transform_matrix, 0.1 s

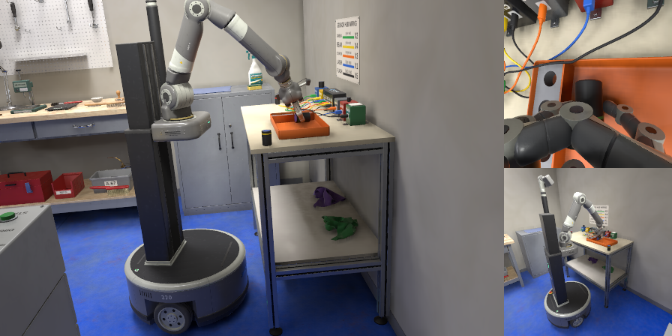R 590 145 909, 29 44 -85, 23 -90 -38, 35, tips 0 -26 166, 30 -49 56, 0 32 179, -30 -50 52. Base. Camera 693 -1805 1274, -17 94 -30, 99 15 -8
matrix: 0.928 0.231 0.291 0.590 0.086 -0.895 0.438 0.145 0.361 -0.381 -0.851 0.909; gripper: 0.035; thumb: 0.000 -0.026 0.166; index: 0.030 -0.049 0.056; middle: 0.000 0.032 0.179; ring: -0.030 -0.050 0.052
base: 0.000 0.000 0.000

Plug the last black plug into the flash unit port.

matrix: 0.914 0.286 0.288 0.591 0.162 -0.908 0.386 0.136 0.372 -0.306 -0.876 0.908; gripper: 0.020; thumb: 0.000 -0.018 0.162; index: 0.030 -0.010 0.027; middle: 0.000 0.014 0.174; ring: -0.030 -0.007 0.024
